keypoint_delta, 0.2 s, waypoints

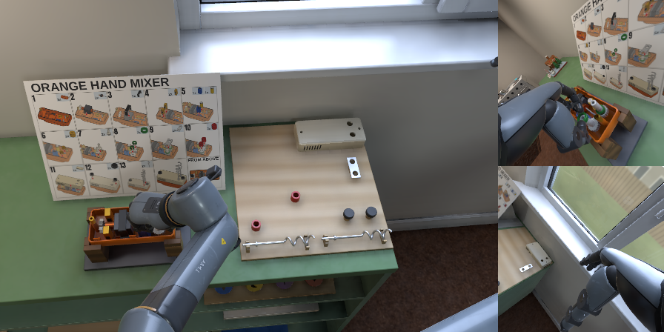R 522 606 579, 0 100 0, -40 0 92, 96, tips 17 -13 122, 29 106 123, 6 107 125, -18 107 121. L -164 873 410, -5 100 1, 95 5 -31, 6, tips 18 -31 108, 25 -62 109, 6 -45 67, -13 -42 60. Camera 1011, 3 84 53, 100 -4 0

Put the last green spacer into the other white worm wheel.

R500500500t500500500i500500500 L501505500492500502503501499t501497499i500503499m500500500r500500500
